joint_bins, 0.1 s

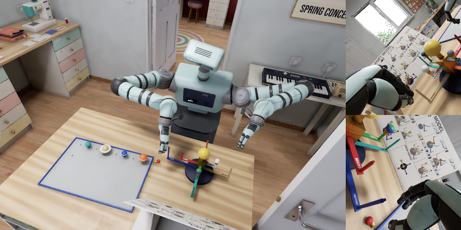R joints 110 59 -71 114 97 -100 90, 553 -92 116, 8 -20 -98, 95 32 2, 30, tips 12 18 104, 20 60 105, 5 60 105. L joints 65 119 -31 140 90 -45 65, 469 255 172, 33 -11 -94, -90 28 -34, 0, tips 13 -35 104, 20 -42 105, 5 -41 105. Torso joints 134. Base. Camera 1153 86 888, -72 -17 -67, -28 96 7

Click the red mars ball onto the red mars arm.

121 126 125 130 118 131 130 95 128 128 128 128 128 128 128 128 128 128 128 128 128 128 128 128 1 128 128 128 128 128 128 128 128 128 128 128 128 128
